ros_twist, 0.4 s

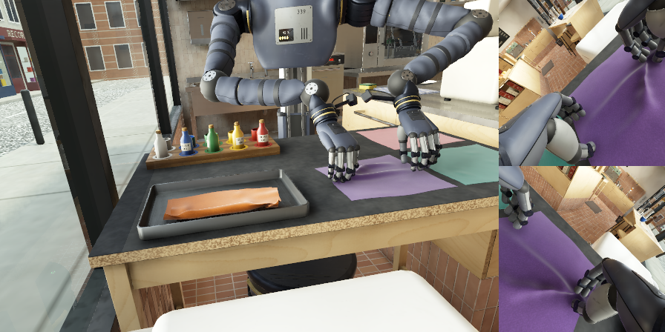R 529 120 15, 2 2 -100, 87 49 3, 9, tips 16 30 124, 21 53 125, 4 55 125, -13 49 122, -28 51 109. L 451 295 20, 5 2 -100, -99 -13 -5, 48, tips 15 -16 124, 21 -78 125, 4 -78 125, -12 -78 122, -28 -80 109. Base. Camera 1254 11 311, -93 -16 -34, -15 99 -7

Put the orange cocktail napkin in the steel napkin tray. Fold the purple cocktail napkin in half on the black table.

right_twist: {linear: {x: 0.000, y: 0.000, z: 0.000}, angular: {x: 0.00, y: 0.00, z: 0.00}}
right_gripper: {position: 0.009}
right_thumb: {thumb_x: -0.002, thumb_y: -0.003, thumb_z: 0.001}
right_index: {index_x: 0.000, index_y: 0.000, index_z: 0.000}
right_middle: {middle_x: 0.000, middle_y: 0.000, middle_z: 0.000}
right_ring: {ring_x: 0.000, ring_y: 0.000, ring_z: 0.000}
right_little: {little_x: 0.000, little_y: 0.000, little_z: 0.000}
left_twist: {linear: {x: 0.000, y: 0.000, z: -0.011}, angular: {x: 0.00, y: 0.00, z: 0.00}}
left_gripper: {position: 0.048}
left_thumb: {thumb_x: 0.000, thumb_y: 0.000, thumb_z: 0.000}
left_index: {index_x: 0.000, index_y: 0.000, index_z: 0.000}
left_middle: {middle_x: 0.000, middle_y: 0.000, middle_z: 0.000}
left_ring: {ring_x: 0.000, ring_y: 0.000, ring_z: 0.000}
left_little: {little_x: 0.000, little_y: 0.000, little_z: 0.000}
cmd_vel: {linear: {x: 0.000, y: 0.000}, angular: {z: 0.000}}
